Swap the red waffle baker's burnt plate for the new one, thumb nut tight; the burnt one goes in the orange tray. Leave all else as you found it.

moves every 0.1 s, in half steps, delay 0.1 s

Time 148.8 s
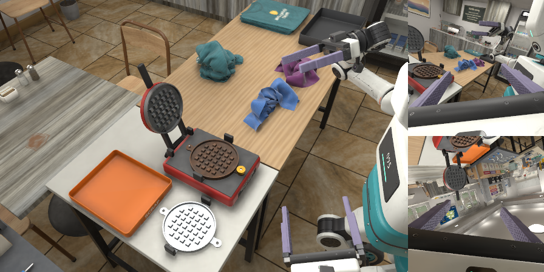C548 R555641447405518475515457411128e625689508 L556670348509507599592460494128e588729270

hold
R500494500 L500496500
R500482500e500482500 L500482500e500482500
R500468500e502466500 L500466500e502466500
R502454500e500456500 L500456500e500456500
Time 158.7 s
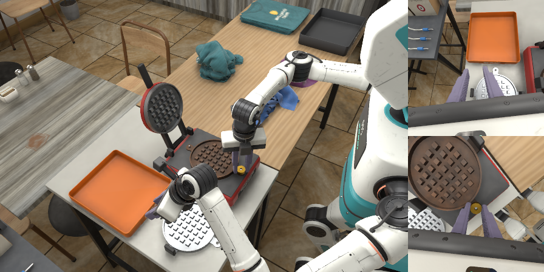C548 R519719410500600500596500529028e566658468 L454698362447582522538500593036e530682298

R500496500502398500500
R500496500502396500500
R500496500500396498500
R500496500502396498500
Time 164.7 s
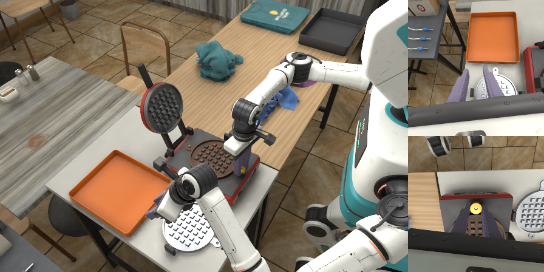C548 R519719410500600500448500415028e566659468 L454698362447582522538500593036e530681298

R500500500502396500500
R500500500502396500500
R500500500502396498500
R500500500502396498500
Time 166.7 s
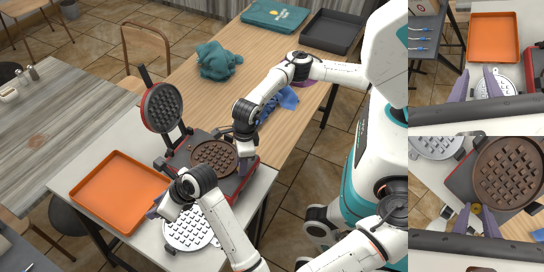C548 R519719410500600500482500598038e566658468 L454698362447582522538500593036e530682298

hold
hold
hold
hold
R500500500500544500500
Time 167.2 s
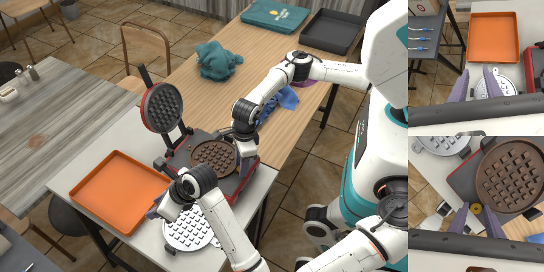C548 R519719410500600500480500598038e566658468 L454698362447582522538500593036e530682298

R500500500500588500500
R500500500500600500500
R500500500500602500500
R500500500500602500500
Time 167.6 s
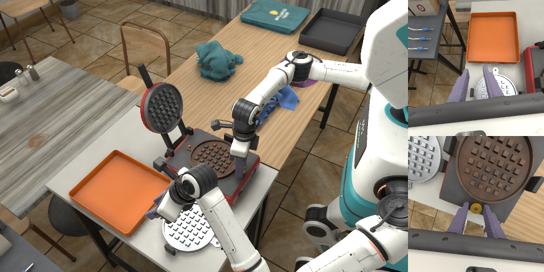C548 R519719410500600500550500587038e566658468 L454698362447582522538500593036e530682298

R500500500500602500500
R500500500500602500500
R500500500500602502500
R500500500500602502500
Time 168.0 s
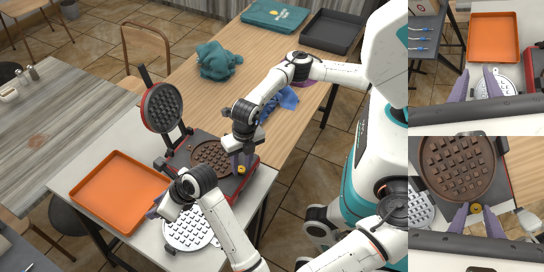C548 R519719410500600500597500526038e566658468 L454698362447582522538500593036e530682298

R500500502500602500500
R500500502500602500500e500510502
R500500500500600500500
R500500498500600502500
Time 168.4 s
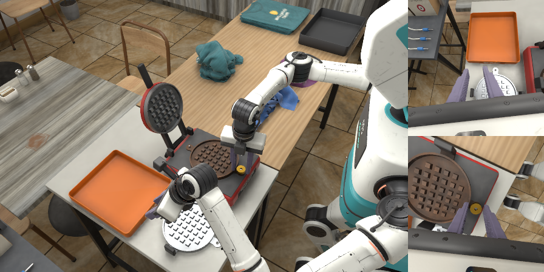C548 R519719410501600500587500450038e566659467 L454698362447582522538500593036e530681298

R500500498500602502500
R500500500498602502500
R500500500498602500500
R500500500500602500500
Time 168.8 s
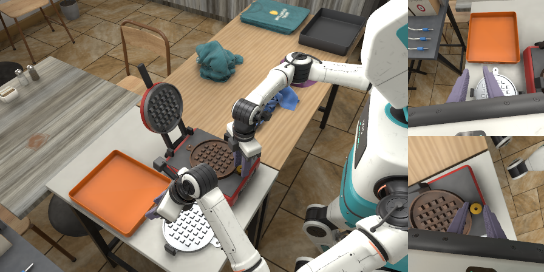C548 R519719410500600500525500403038e566659468 L454698362447582522538500593036e530681298

R500500500500602500500
R500500500500602500500
R500500500500602500500
R500500500500602502500
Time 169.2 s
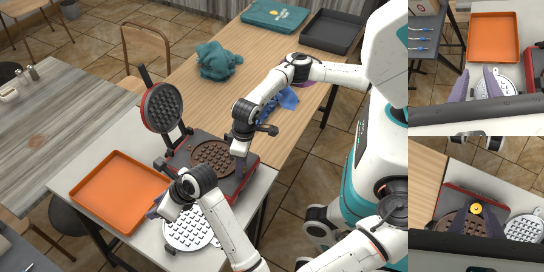C548 R519719410500600500449500414038e566660468 L454698362447582522538500593036e530681298

R500500500500600502500
R500500500500600500500
R500500500500596500462
R500500500500562500500
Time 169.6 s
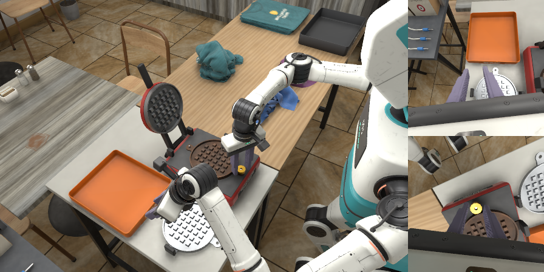C548 R519719410500600500404500473038e566660468 L454698362447582522538500593036e530681298

R500500500500526500500
hold
R500500500500494500500
R500500500500456500500
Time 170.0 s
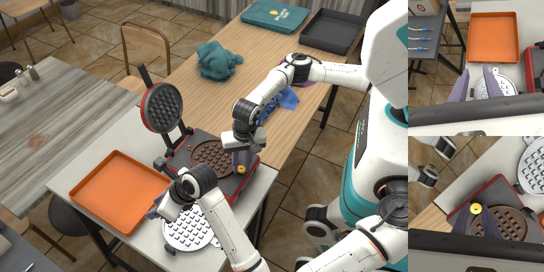C548 R519719410500600500401500483028e566660468 L454698362447582522538500593036e530681298

R500500500500416498500
R500500500502398498500
R500500500502396500500
R500500500500396500500
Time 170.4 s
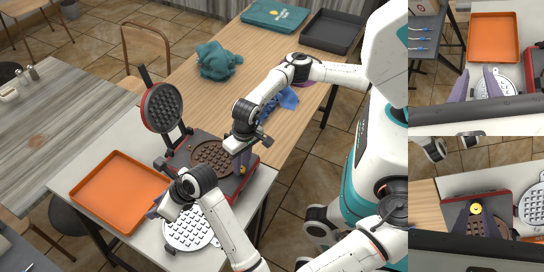C548 R519719410500600500437500422028e566659468 L454698362447582522538500593036e530681298

R500500500500396498500
R500500500500396500500
R500500500500396500500
R500500500502396500500
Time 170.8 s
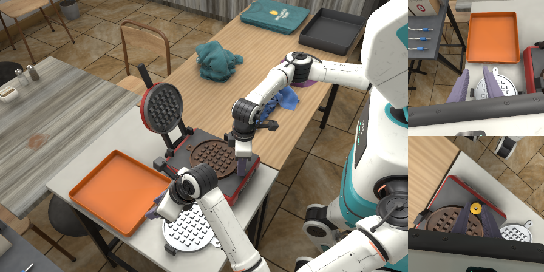C548 R519719410500600500513500401028e566659468 L454698362447582522538500593036e530681298

R500500500500396500500
R500500500500396500500
R500500500502396500500
R500500500502396498500
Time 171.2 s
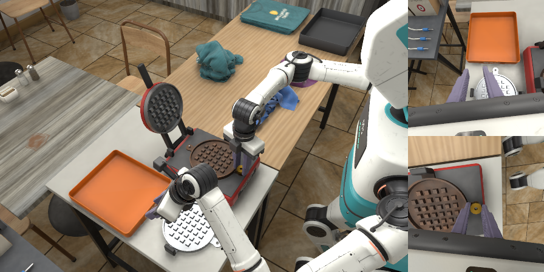C548 R519719410500600500580500440028e566658468 L454698362447582522538500593036e530681298

R500500500500398500500
R500500500500398500500
R500500500500396498500
R500500500500396498500
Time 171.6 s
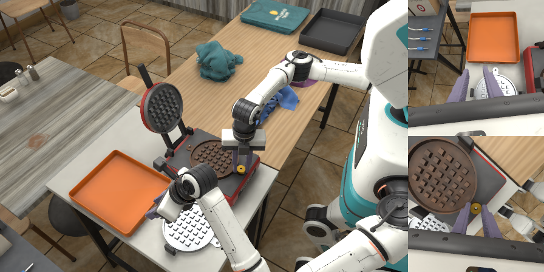C548 R519719410500600500599500516028e566658468 L454698362447582522538500593036e530681298

R500500500500396498500
R500500500502396500500
R500500500502396500500
R500500500502396498500
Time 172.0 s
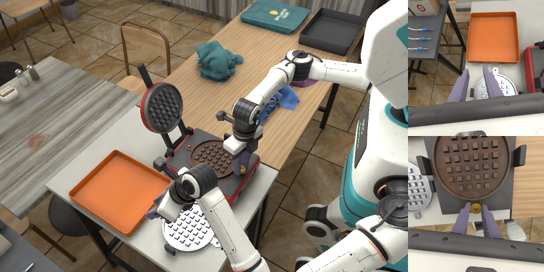C548 R519719410499600500557500582028e566658468 L454698362447582522538500593036e530681298

R500500500502396498500
R500500500502396500500
R500500500502396500500
R500500500502396500500
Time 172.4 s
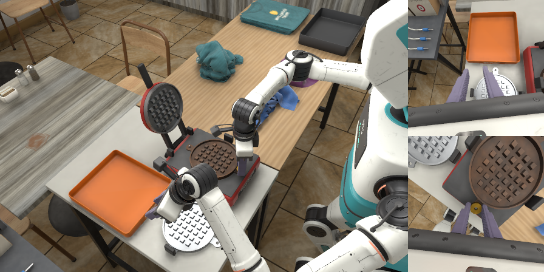C548 R519719410500600500481500598028e566657468 L454698362447582522538500593036e530681298

R500500500502404500510
R500500500502438500500
R500500500500476500500
hold
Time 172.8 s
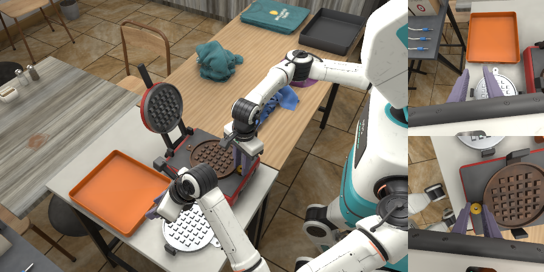C548 R519719410500600499437500578038e566657468 L454698362447582522538500593036e530681298

hold
hold
hold
R500500500502544500500e499504496
R500500500500590500500
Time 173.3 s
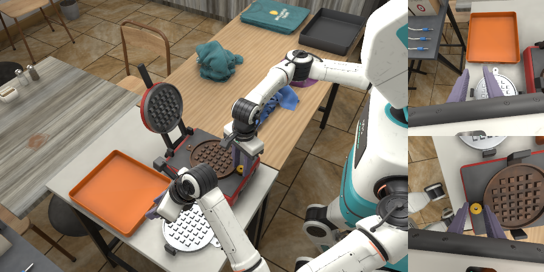C548 R519719410500600500449500586038e566658468 L454698362447582522538500593036e530682298

R500498500500604500500
R500498502500604500500
R500502500500604502500
R500502500500604502500
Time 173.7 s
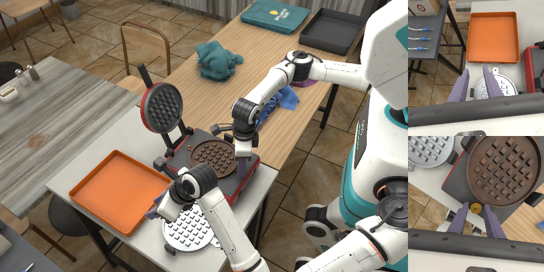C548 R519719410500600500526500596038e566658468 L454698362447582522538500593036e530682298

R500500500500604500500
R500500500500604500500
R500500500500604500500
R500500500498604500500e501510504
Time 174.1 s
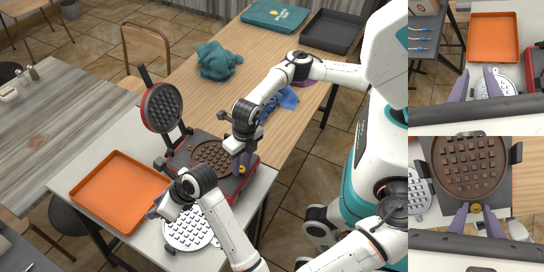C548 R519719410500600501588499548038e566658467 L454698362447582522538500593036e530682298

R500500500498604502500
R500502500500604502500
R500502500500604500500
R500500500500604500500
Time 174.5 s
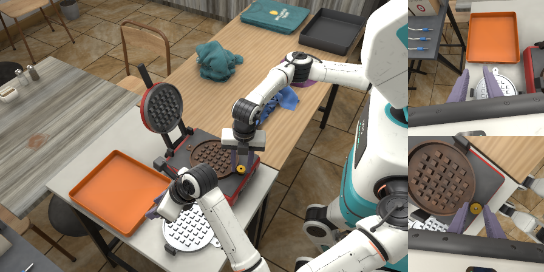C548 R519719410500600500595500470038e566659468 L454698362447582522538500593036e530682298

R500500500500604500500
R500500500500602502500
R500500500500602502500
R500500500500604500500
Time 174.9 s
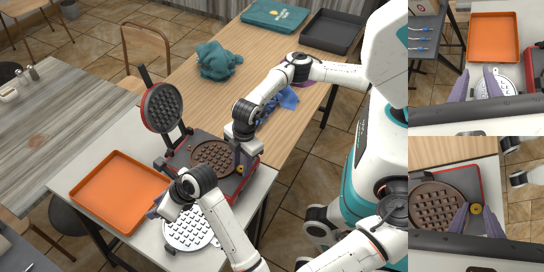C548 R519719410500600501545500411038e566659468 L454698362447582522538500593036e530682298

R500500500498604500500
R500500500500604502500
R500500500500604502500
R500500498500604500500
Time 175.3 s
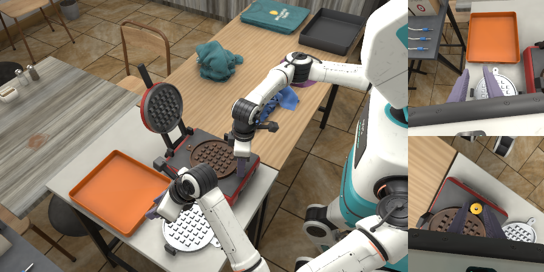C548 R519719410500600500467500406038e566659468 L454698362447582522538500593036e530682298

R500500500500604500500
R500500500500604500500
R500500500500604500500
R500500500500598500462
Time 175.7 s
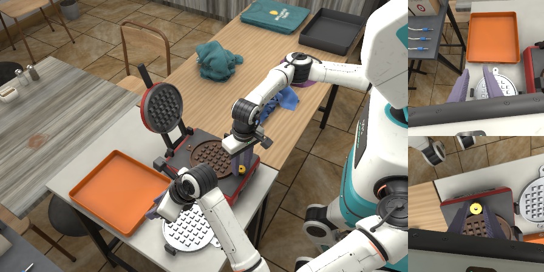C548 R519719410500600500409500459038e566659467 L454698362447582522538500593036e530682298

R500500500500564500500
R500500500500526500500
hold
R500500500500494500500
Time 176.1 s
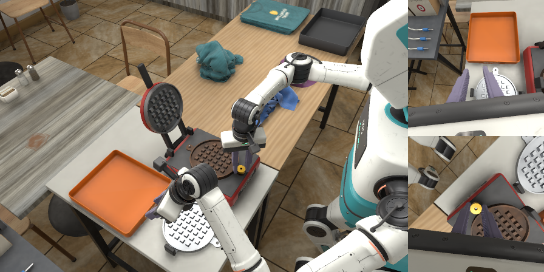C548 R519719410500600500401500488028e566660468 L454698362447582522538500593036e530682298

R500500500500456500500
R500500500500416500500
R500500500500398500500
R500500500500396500500
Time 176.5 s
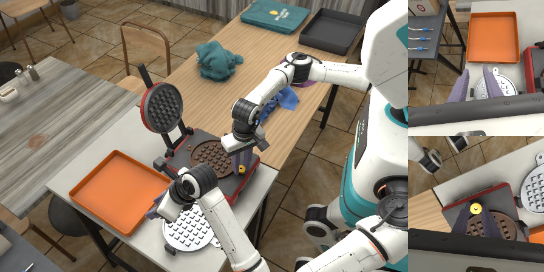C548 R519719410500600500421500439028e566659468 L454698362447582522538500593036e530682298

R500500500500396500500
R500500500500396500500
R500500500500396500500
R500500500500396500500
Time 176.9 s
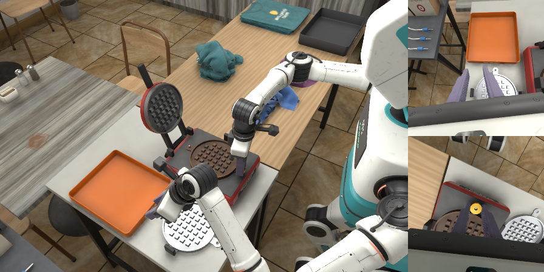C548 R519719410500600500489500401028e566659468 L454698362447582522538500593036e530682298

R500500500502396500500
R500500500502396500500
R500500500500396498500
R500500500500396498500
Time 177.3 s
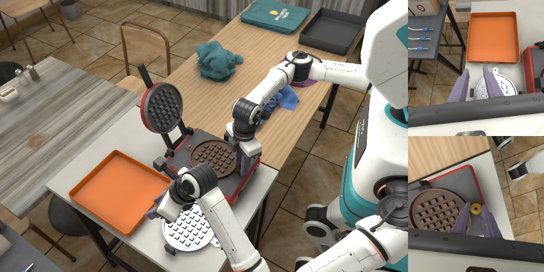C548 R519719410500600500564500423028e566658468 L454698362447582522538500593036e530682298

R500500500502396500500
R500500500500396500500
R500500500500396500500
R500500500500396500500
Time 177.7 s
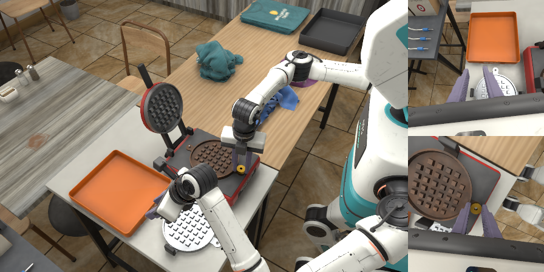C548 R519719410500600500600500493028e566658468 L454698362447582522538500593036e530682298

R500500500502396498500
R500500500502398498500
R500500500500398498500
R500500500500396498500
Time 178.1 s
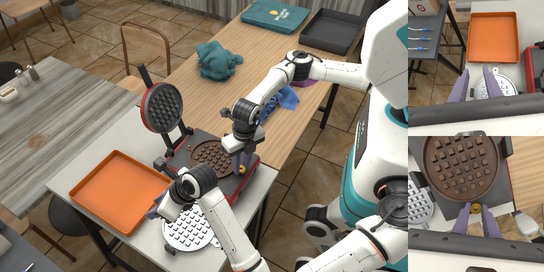C548 R519719410500600500575500566028e566658468 L454698362447582522538500593036e530682298

R500500500500396500500
R500500500502396500500
R500500500502396500500
R500500500500396500500
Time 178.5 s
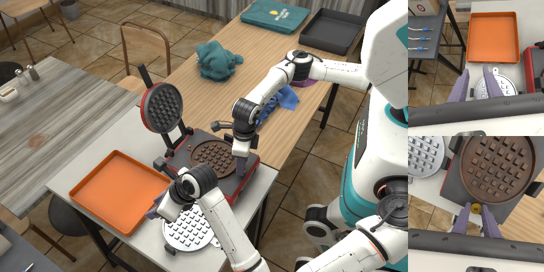C548 R519719410500600500504500600028e566657468 L454698362447582522538500593036e530682298

R500500500502396498500
R500500500502404500510
R500500500500438500500
R500500500500476500500
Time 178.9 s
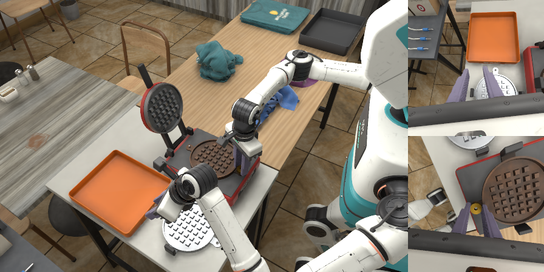C548 R519719410500600500442500581032e566657468 L454698362447582522538500593036e530682298

hold
hold
hold
hold
R500500500500544500500
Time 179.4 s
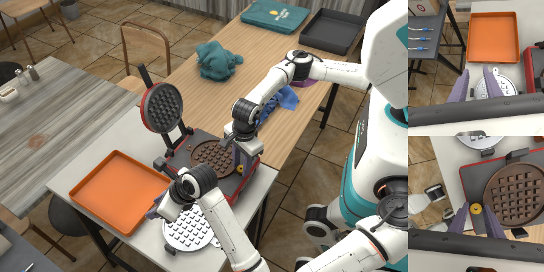C548 R519719410500600500440500580038e566657468 L454698362447582522538500593036e530682298

R500500500500590500500e500510500
R500500500500604500500
R500500500500604500500
R500500500500604500500
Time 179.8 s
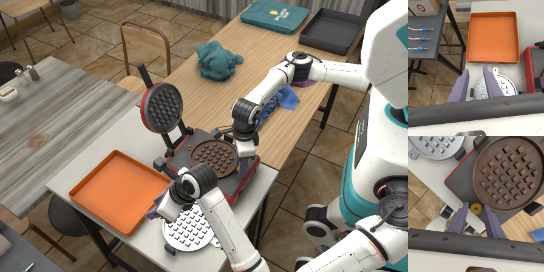C548 R519719410500600500510500600038e566658468 L454698362447582522538500593036e530682298

R500500500500604502500
R500502500500604502500
R500502500500604500500
R500500500498604500500
